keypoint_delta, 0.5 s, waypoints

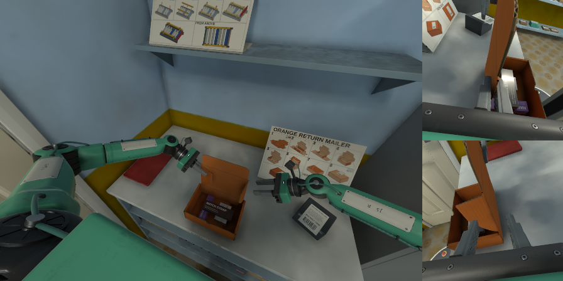R 191 575 360, -80 52 30, 42 11 90, 45. L -28 588 447, 80 43 -42, -45 -5 -89, 6. Base. Camera 766, 0 66 75, 100 0 0

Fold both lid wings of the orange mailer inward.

R415410641583560378576600369 L498502502503499506498498495 B500500500
